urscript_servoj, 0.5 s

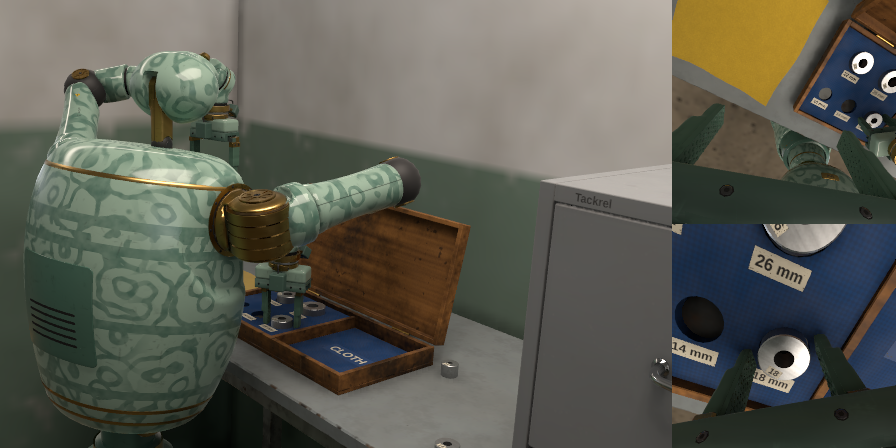R joints 110 17 -118 118 109 -75 99, 375 -50 881, 1 0 -100, 36 -93 0, 58. L joints 144 45 -112 104 161 -115 93, 442 223 1162, 0 0 -100, 0 -100 0, 110. Torso joints 292. Base. Camera -869 -1065 1474, 79 56 -23, 59 -81 5
servoj([1.9270, 0.3054, -2.0522, 2.0578, 1.8948, -1.3080, 1.7192]) # right
rq_move(122) # right
servoj([2.5176, 0.7788, -1.9521, 1.8160, 2.8047, -2.0103, 1.6194]) # left
rq_move(0) # left
set_torso([0.292])
set_base([0.000, 0.000, 0.0000])

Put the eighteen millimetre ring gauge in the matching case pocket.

servoj([1.9620, 0.3215, -2.0329, 2.0748, 1.9419, -1.3169, 1.7067]) # right
servoj([2.5180, 0.7793, -1.9521, 1.8170, 2.8048, -2.0103, 1.6198]) # left
set_base([0.000, 0.000, 0.0001])
